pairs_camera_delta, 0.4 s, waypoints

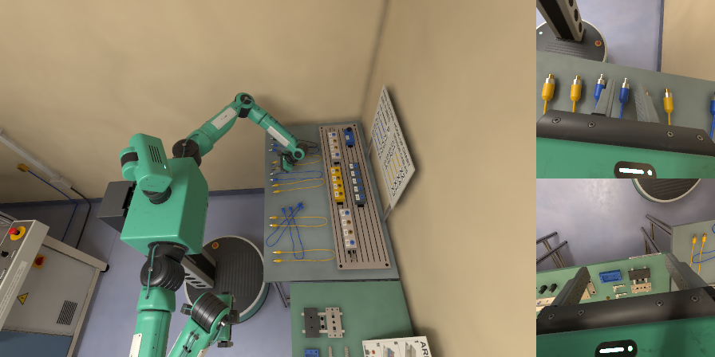R -116 439 843, 12 54 83, 0 -84 55, 110. L 38 -50 1535, -62 43 66, 0 -83 55, 29. Base. Camera 1298, -12 -55 -83

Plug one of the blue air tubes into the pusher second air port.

R: position x=+0 y=+0 z=+0 | L: position x=+2 y=+17 z=+27 rotation rx=-0.1 ry=-0.3 rz=-0.4 | base forward=+0 left=+0 turn_left=+0.0
